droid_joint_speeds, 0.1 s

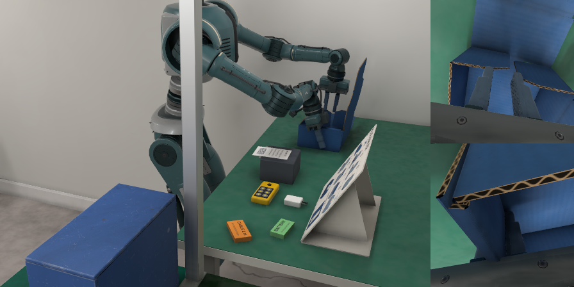R joints 61 5 -90 79 43 -83 92, 477 32 24, 33 -7 -94, 23 97 0, 10. L joints 55 38 -57 81 63 -100 -68, 505 257 88, -8 3 -100, 97 -22 -8, 25. Torso joints 438. Base. Camera 383 -1747 753, -16 91 -39, 99 17 0

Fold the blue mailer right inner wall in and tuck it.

[0.00, 0.00, 0.00, 0.00, 0.00, 0.00, 0.00, 0.92, 0.00, 0.00, 0.00, 0.00, 0.00, 0.00, 0.00, 0.76, 0.000, 0.000, 0.000, 0.00]
